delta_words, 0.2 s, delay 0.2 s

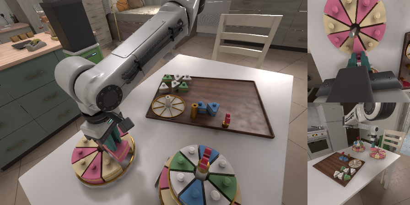R -156 358 237, -1 100 0, 36 0 93, 16. Base. Camera 484, -7 66 75, 99 10 0

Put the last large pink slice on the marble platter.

R down 18 away 1 tipaway 0 close 5 B500500500
